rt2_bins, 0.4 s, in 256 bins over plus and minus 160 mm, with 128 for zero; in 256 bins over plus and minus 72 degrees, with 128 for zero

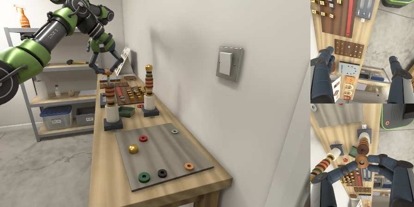R 489 123 244, 9 14 -99, -99 10 -7, 20, tips 0 -18 129, 12 18 131, -12 18 131. L 533 707 297, 0 0 -100, -100 0 0, 126, tips 0 75 145, 12 -74 147, -12 -74 147. Base. Camera 385 -601 383, 37 86 -36, 92 -40 0

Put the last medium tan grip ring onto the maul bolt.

0 128 128 97 128 128 128 246 128 128 128 128 128 128 128 128 128 128 128 128 128 128 128 0 128 128 128 128 128 128 128 128 128 128 128 128
